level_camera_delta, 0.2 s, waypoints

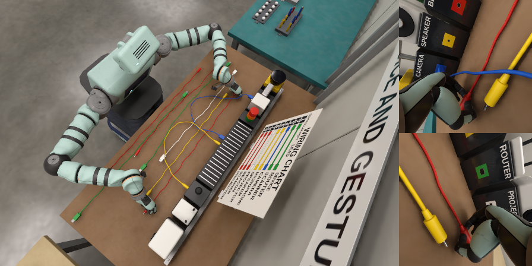R -179 1026 27, -23 91 -34, 81 -1 -58, 2, tips 15 28 89, 16 49 91, 6 37 58. L 274 1026 664, 25 92 32, -82 2 58, 1, tips 15 -28 89, 15 -48 91, 5 -37 59. Base. Camera 1025, 5 93 37, 100 -6 0

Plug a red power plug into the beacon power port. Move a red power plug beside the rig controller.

R500500500500500500498t501506498i501493497m500500497 L500500500500500500499t501493498i502507496m500500497
